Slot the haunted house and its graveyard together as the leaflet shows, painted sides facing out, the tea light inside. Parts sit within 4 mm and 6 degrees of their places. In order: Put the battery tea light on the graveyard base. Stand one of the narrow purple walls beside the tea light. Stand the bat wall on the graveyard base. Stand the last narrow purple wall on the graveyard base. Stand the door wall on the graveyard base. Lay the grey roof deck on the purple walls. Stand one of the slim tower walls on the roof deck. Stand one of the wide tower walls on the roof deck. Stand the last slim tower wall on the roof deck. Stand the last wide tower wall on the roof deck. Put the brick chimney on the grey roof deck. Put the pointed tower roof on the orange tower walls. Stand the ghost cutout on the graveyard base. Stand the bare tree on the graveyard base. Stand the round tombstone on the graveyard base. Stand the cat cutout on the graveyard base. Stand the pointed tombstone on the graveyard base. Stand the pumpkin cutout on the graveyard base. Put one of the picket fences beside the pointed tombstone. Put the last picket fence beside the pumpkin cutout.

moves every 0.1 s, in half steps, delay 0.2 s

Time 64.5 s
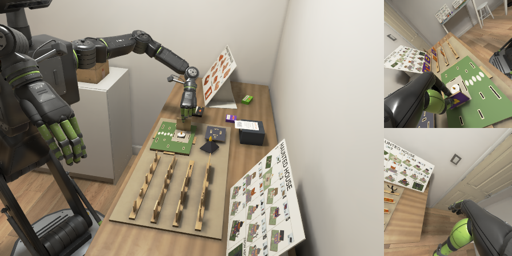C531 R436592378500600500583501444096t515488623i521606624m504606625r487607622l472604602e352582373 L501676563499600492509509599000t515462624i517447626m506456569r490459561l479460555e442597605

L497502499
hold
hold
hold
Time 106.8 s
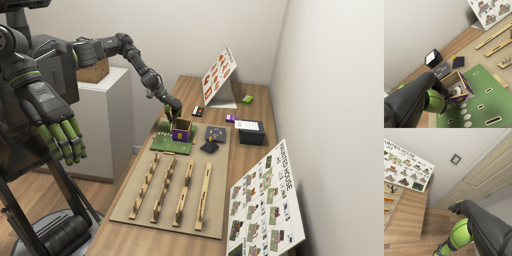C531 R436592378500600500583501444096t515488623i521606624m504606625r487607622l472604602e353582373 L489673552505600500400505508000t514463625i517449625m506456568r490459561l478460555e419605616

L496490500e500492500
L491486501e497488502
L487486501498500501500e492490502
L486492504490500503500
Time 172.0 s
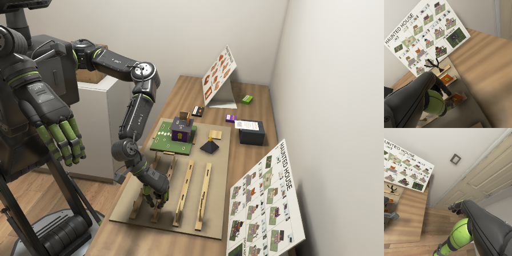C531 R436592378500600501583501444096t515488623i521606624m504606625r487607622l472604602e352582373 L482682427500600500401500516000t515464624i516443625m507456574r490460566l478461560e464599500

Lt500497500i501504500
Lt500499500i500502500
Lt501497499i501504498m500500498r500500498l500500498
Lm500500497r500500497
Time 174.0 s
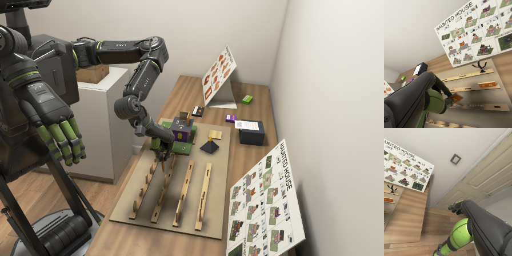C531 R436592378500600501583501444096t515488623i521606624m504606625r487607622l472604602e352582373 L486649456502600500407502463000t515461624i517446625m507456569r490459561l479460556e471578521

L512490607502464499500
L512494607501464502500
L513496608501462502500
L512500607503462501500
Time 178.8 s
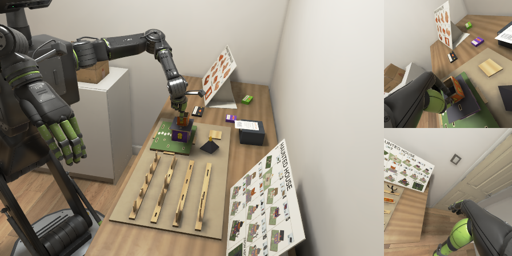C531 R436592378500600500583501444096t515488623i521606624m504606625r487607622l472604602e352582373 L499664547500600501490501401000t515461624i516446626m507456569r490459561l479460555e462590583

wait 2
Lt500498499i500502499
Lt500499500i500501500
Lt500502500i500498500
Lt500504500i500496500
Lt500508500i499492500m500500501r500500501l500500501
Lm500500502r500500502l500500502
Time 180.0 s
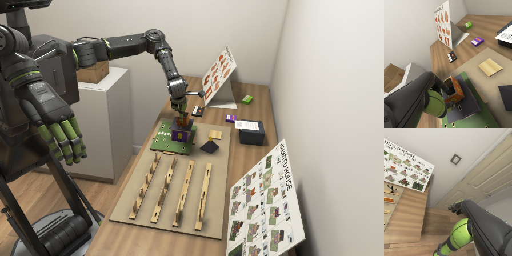C531 R436592378500600500583501444096t515488623i521606624m504606625r487607622l472604602e352582373 L499664547500600501490501401007t515469624i515437625m507456572r490459564l478460558e462590583

Lm500500502r500500502
Ll500501501
Lm500500502r500501501
L497488499l501501501
L497472499
L497460488500506500500e498484501
L498456466500516500500e509480483
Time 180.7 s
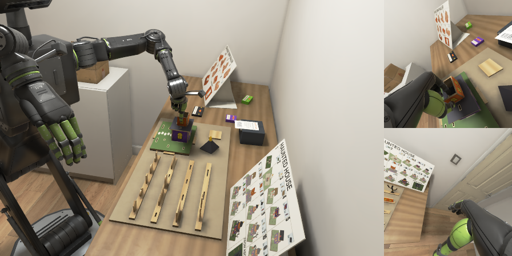C531 R436592378500600500583501444096t515488623i521606624m504606625r487607622l472604602e352582373 L499663547500600501490501401007t515469624i515437626m507456574r490460566l479461560e462589584

L498460438500526500500e520476463
L499470412500532500500
L500480398500536500500
L500486395500536500500
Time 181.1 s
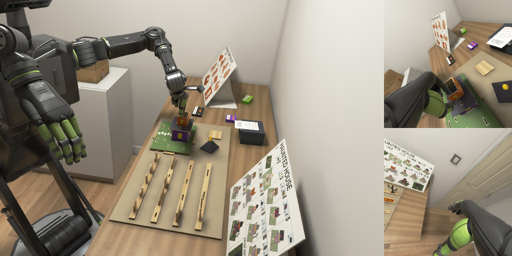C531 R436591378500600500583501444096t515488623i521606624m504606625r487607622l472604602e352582373 L499654535501600501473501404007t515469624i515437626m507456575r490460566l479461560e465584577

L499490396498536501500
L499492396498536501500e523484421
L499494396497536499500e518482417
L500494395499538498500e515490419
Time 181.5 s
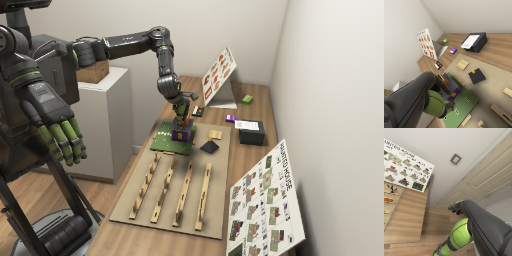C531 R436592378499600500583501444096t515488623i521606624m504606625r487607622l472604602e352581373 L499652515500600501451501413007t515469624i515437626m507456575r490460566l479461560e471581561

L500496395499538498500e511496424
L500496395498536501500e506498424
L499498396498536501500e502498422
L500500398499536498500
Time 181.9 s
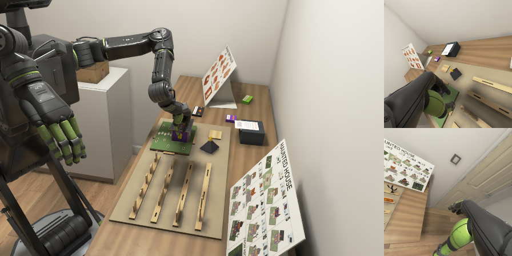C531 R436592378500600500583501444096t515488623i521606624m504606625r487607622l472604602e352582373 L499652492501600501429501430007t515469624i515437626m507456575r490460566l479461560e474580543

L500502398499536498500
L500506398498538501500
L501508397497538499500
L501512400497536499500e487514431
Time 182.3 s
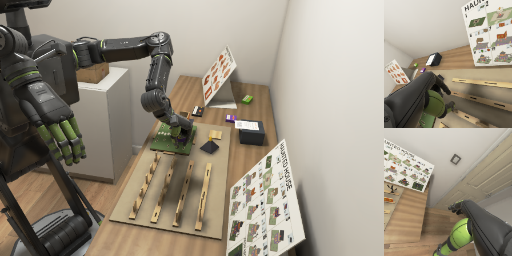C531 R436592378500600501583501444096t515488623i521606624m504606625r487607622l472604602e352581373 L499652469500600501412501452007t515469624i515437626m507456575r490460566l479461560e473581527

L502520401497536499500e483518429
L500526402499536498500
L500538409499536498500
L502548417497536499500
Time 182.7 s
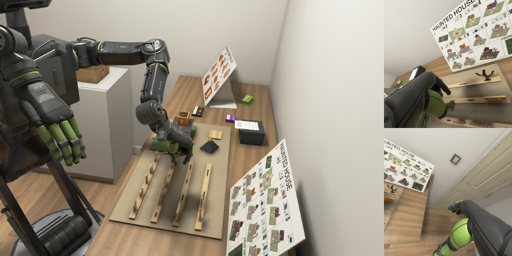C531 R436592378500600501583501444096t515488623i521606624m504606625r487607622l472604602e352582373 L500656446500600500402500478007t515469624i515437626m507456575r490460566l479461560e469585512

L501560432497534499500
L503566454497532499500
L502566476499526498500e489540481
L500558493499516498500
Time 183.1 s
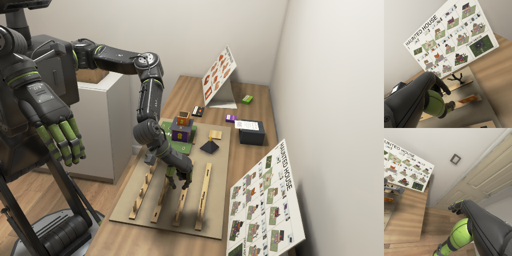C531 R436592378500600501583501444096t515488623i521606624m504606625r487607622l472604602e352582373 L500668428500600501400500504007t515469624i515437626m507456575r490460566l479461560e465595502

L500546500497510499500
L500534504
L500522504500500500500
hold
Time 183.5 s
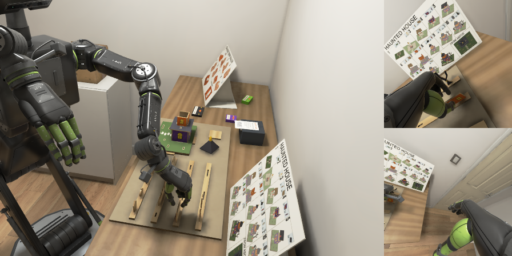C531 R436592378500600501583501444096t515488623i521606624m504606625r487607622l472604602e352582373 L500679426500600500401500516007t515469624i515437626m507456575r490460566l479461560e464601501

hold
hold
hold
hold
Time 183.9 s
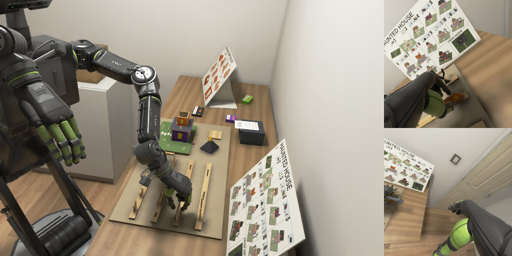C531 R436592378500600501583501444096t515488623i521606624m504606625r487607622l472604602e352582373 L500681426500600500401500515007t515469624i515437626m507456575r490460566l479461560e464602500

L499498505
L500498507
hold
L500498504
hold
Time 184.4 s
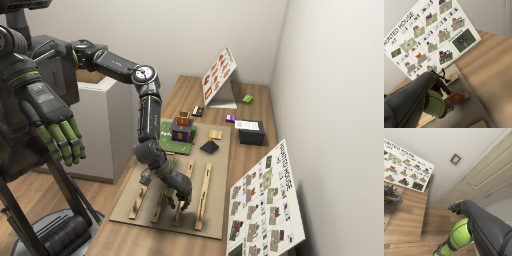C531 R436592378500600501583501444096t515488623i521606624m504606625r487607622l472604602e352582373 L500682426500600500401500515007t515469624i515437626m507456575r490460566l479461560e464602501

hold
Lt500496500i500505500
hold
Lt500496500i501506500
Lt500496500i501506500
Lt500496500i501506500
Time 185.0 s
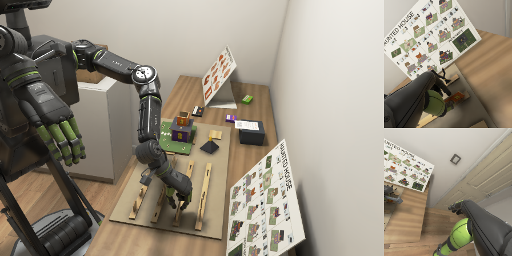C531 R436592378500600501583501444096t515488623i521606624m504606625r487607622l472604602e352582373 L500682426500600500401500515001t515465624i516442626m507456575r490460566l479461560e464602501

Lt500496500i501506500
Lt500496500
Lt500498499i500504498m500500499
Lt500496498i500505498m500500497r500500498l500500498
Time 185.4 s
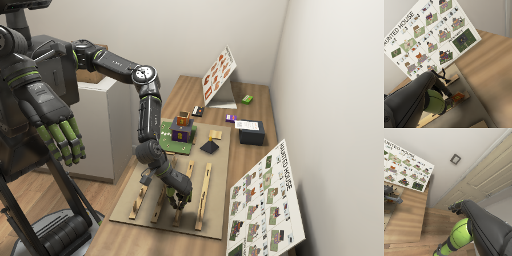C531 R436592378500600501583501444096t515488623i521606624m504606625r487607622l472604602e352582373 L500682426500600500401500515000t515463625i517446626m507456575r490460566l479461560e464602501

Lt501494498i501507498r500500497
Li501506499m500500497l500500497
Lm500500497r500500497
L499488503
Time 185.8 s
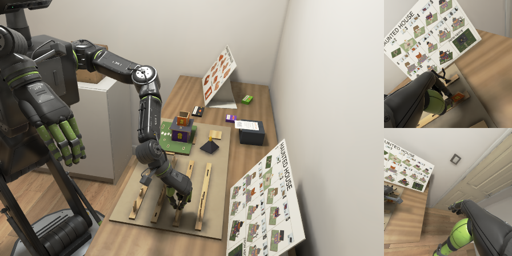C531 R436592378500600501583501444096t515488623i521606624m504606625r487607622l472604602e352582373 L500682426500600500401500515000t515462624i516447626m507456572r490460563l479461558e464602501

L499472503m500500498r500499498l500499498
L499450505
L499428510e511454514
L500412523e514442524
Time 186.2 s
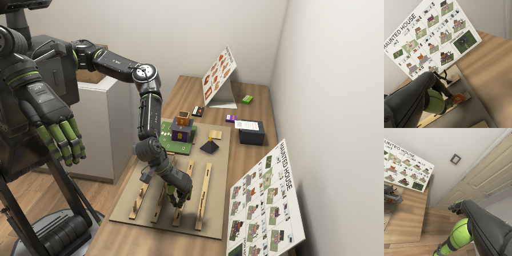C531 R436592378500600501583501444096t515488623i521606624m504606625r487607622l472604602e352582373 L500674427500600500401500515000t515463625i517448626m507456569r490459561l479460555e465599502

L497406541500498500500e519440544
L495412561e522440564
L495424577500498500500
L494436592
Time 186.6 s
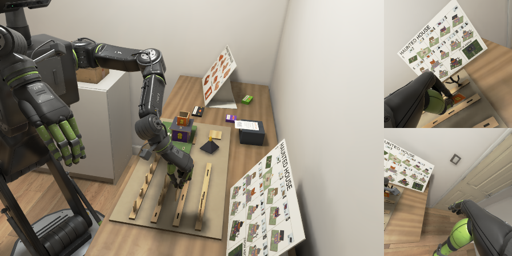C531 R436592378500600501583501444096t515488623i521606624m504606625r487607622l472604602e352581373 L500655436501600500401501514000t515463625i517448626m507456569r490459561l479460555e469585512

L492448600500498500500
L494462604500498500500e508470595
L493472606500498500500e502476597
L493478609500498500500
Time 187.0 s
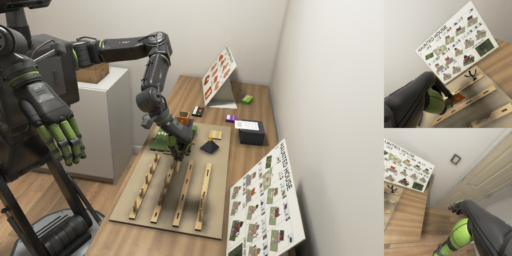C531 R436592378500600501583501444096t515488623i521606624m504606625r487607622l472604602e352581373 L499646455502600499401502513000t515463625i517448626m507456569r490459561l479460555e473577533

L491482610
L492490612502498499500
L492494612e477506607
L491496610500498500500
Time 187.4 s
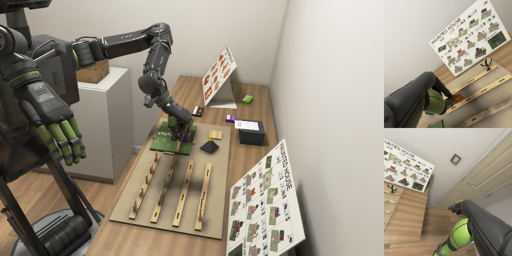C531 R436592378500600501583501444096t515488623i521606624m504606625r487607622l472604602e352582373 L497643478503600499401503512000t515463625i517448626m507456569r490459561l479460555e471576557

L491498610
L492500612502498499500
L493500609502498499500
L492502607
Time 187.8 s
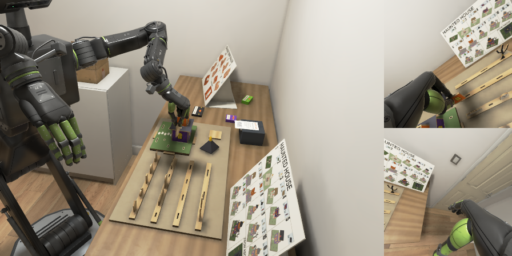C531 R436592378500600501583501444096t515488623i521606624m504606625r487607622l472604602e352582373 L496642505504600499401504511000t515463625i517448626m507456569r490459561l479460555e462581582

L490502608500498500500
L490502608
L492504607502498499500
L490508608502498499500
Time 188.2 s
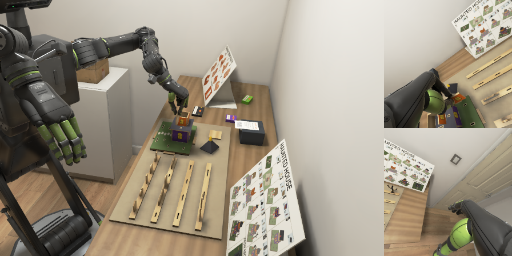C531 R436591378500600501583501444096t515488623i521606624m504606625r487607622l472604602e352582373 L494643529504600499401504510000t515463625i517448626m507456569r490459561l479460555e445595603

L490512608502498499500
L491520598501498497500
L493532579
L495544554500498500500
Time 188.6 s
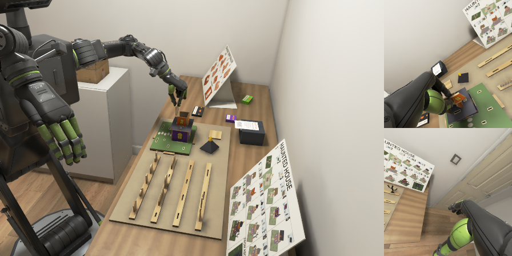C531 R436591379500600500583501444096t515488623i521606624m504606625r487607622l472604602e352582373 L493646548505600499400505508000t515463625i517448626m507456569r490459561l479460555e422608614

L495550524e473514505
L496548505e490512499
L499538498e499506498
L497524499e500498500
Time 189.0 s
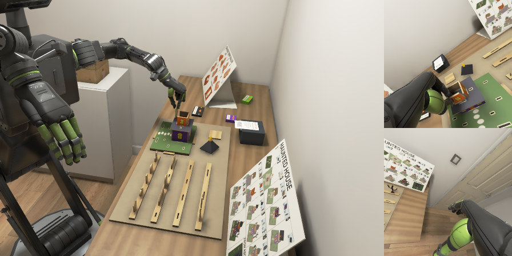C531 R436592378499600500583501444096t515488623i521606624m504606625r487607622l472604602e353582373 L493657556505600499400505508000t515463625i517448626m507456569r490459561l479460555e414612616

L496510500
hold
hold
hold
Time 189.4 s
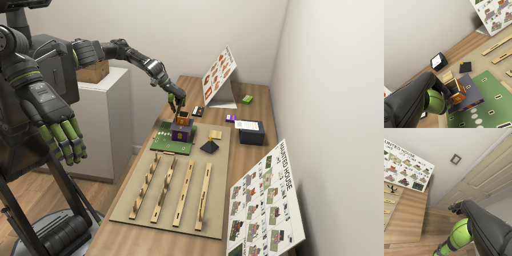C531 R436592378499600500583501444096t515488623i521606624m504606625r487607622l472604602e352582373 L493661556505600499400505508000t515463625i517448626m507456569r490459561l479460555e414612616

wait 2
L498496497
hold
L496498498
hold
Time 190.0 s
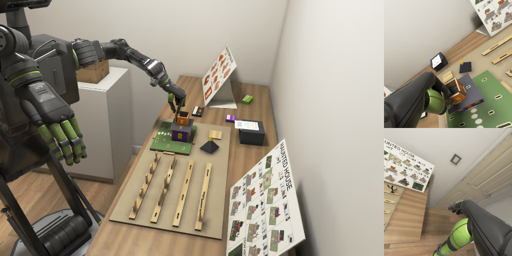C531 R436592378500600500583501444096t515488623i521606624m504606625r487607622l472604602e353582373 L493660555505600499400505508000t515463625i517448626m507456569r490459561l479460555e415612616

hold
L506498499
L512500497501500502500
L511502498
